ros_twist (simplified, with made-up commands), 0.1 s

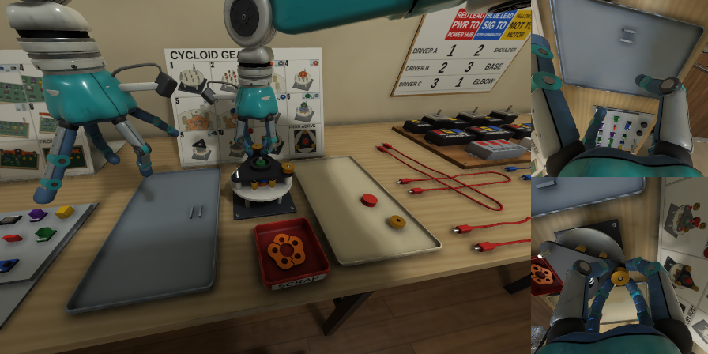R 511 -59 95, 1 0 -100, 55 -83 1, 28, tips 0 -21 123, 21 0 124, 0 20 124, -20 0 123. L 428 156 131, 0 1 -100, -57 -82 -1, 62, tips 0 37 123, 96 0 108, 0 -38 123, -95 0 110. Base. Head -10 38. Camera 162 -15 286, 77 -14 -62, -18 -98 0

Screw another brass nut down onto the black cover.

right_twist: {linear: {x: 0.002, y: -0.008, z: -0.001}, angular: {x: 0.05, y: -0.01, z: 2.18}}
right_gripper: {position: 0.028}
right_thumb: {thumb_x: 0.000, thumb_y: 0.000, thumb_z: 0.000}
right_index: {index_x: 0.000, index_y: 0.000, index_z: 0.000}
right_middle: {middle_x: 0.000, middle_y: 0.000, middle_z: 0.000}
right_ring: {ring_x: -0.010, ring_y: 0.000, ring_z: -0.001}
left_twist: {linear: {x: 0.000, y: 0.000, z: 0.000}, angular: {x: 0.00, y: 0.00, z: 0.00}}
left_gripper: {position: 0.062}
left_thumb: {thumb_x: 0.000, thumb_y: 0.000, thumb_z: 0.000}
left_index: {index_x: 0.000, index_y: 0.000, index_z: 0.000}
left_middle: {middle_x: 0.000, middle_y: 0.000, middle_z: 0.000}
left_ring: {ring_x: 0.000, ring_y: 0.000, ring_z: 0.000}
cmd_vel: {linear: {x: 0.000, y: 0.000}, angular: {z: 0.00}}
head: {pan: 0.00, tilt: 0.00}
